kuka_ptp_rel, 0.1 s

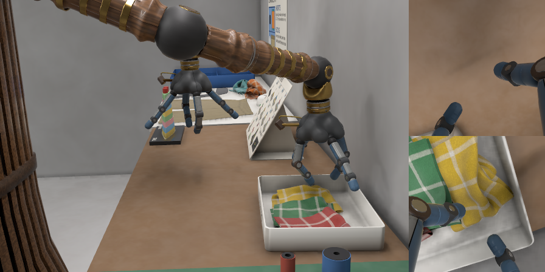R joints 8 65 -88 48 67 -72 23, 833 -18 82, 7 0 -100, 94 35 7, 50, tips 0 -35 179, 146 0 157, 0 35 179, -146 0 157. L joints 66 69 -112 130 60 -87 -1, 470 235 174, 0 0 -100, -34 94 0, 70, tips 0 45 179, 144 0 159, 0 -45 179, -146 0 158. Torso joints 494. Base. Camera 589 -1220 522, -6 97 -26, 100 5 -4

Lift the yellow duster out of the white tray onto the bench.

R: PTP_REL {A1 -0.16, A2 -0.14, A3 0.04, A4 -0.31, A5 -0.05, A6 0.18, A7 -0.11}
L: GRIP(70.5)
